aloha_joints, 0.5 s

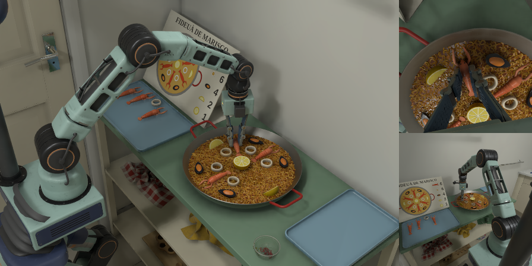R joints 13 40 5 82 -4 58 -67, 596 -92 826, 1 0 -100, 87 -50 0, 18. Torso joints 231. Base. Camera -302 -1101 1898, 47 63 -61, 80 -59 0
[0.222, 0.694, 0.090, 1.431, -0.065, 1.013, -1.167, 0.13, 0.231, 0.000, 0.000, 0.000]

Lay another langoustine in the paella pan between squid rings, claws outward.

[0.222, 0.697, 0.089, 1.437, -0.065, 1.003, -1.165, 0.09, 0.231, 0.000, 0.000, 0.000]
